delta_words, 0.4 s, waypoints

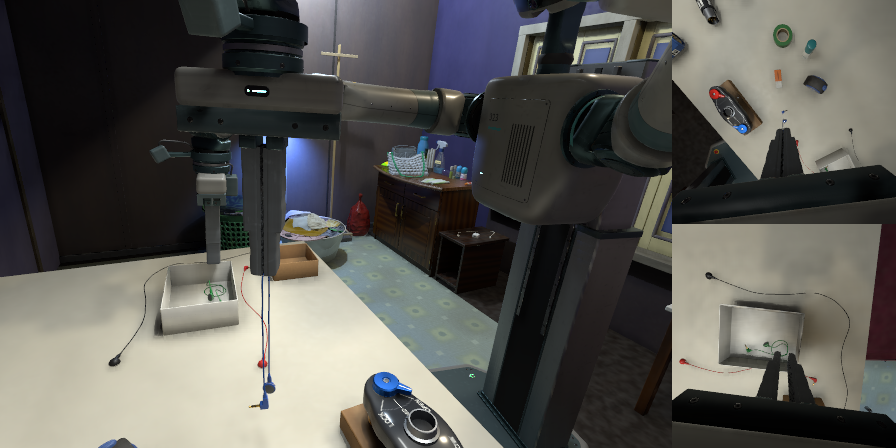R -223 305 652, -3 100 -2, -29 1 96, 14. L -60 151 319, 0 100 0, -100 0 3, 1. Camera 383, 2 33 94, 100 -5 0

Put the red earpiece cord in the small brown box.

R right 50 up 20 near 40 cw 35 tipright 1 L right 0 tipaway 0 open 3
